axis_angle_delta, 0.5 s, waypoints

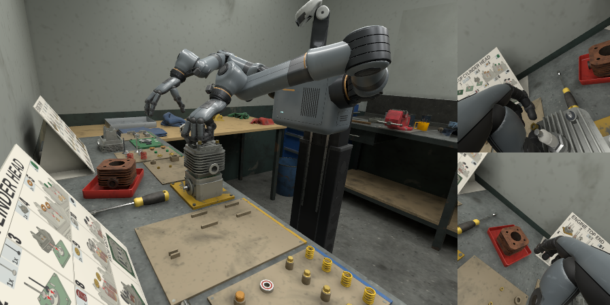R 526 -331 231, -3 0 -100, 99 -10 -3, 96, tips 17 -21 118, 30 113 120, 6 114 121, -19 114 117. L 578 -17 180, 0 -1 -100, -99 -13 0, 7, tips 17 -30 108, 25 -63 109, 6 -44 74, -13 -40 66. Base. Camera 977 584 379, -62 -73 -29, -77 64 4

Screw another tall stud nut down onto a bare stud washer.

right position: 0.0 0.1 0.1; rotation: -0.82 -0.54 0.18 0.1; thumb: 0.0 0.0 0.0; index: 0.0 0.0 0.0; middle: 0.0 0.0 0.0; ring: 0.0 0.0 0.0
left position: -0.1 0.1 0.0; rotation: 0.77 -0.20 0.60 0.2; gripper: 0.7; thumb: 0.0 0.0 0.0; index: 0.0 0.0 0.0; middle: 0.0 0.0 0.1; ring: 0.0 0.0 0.0
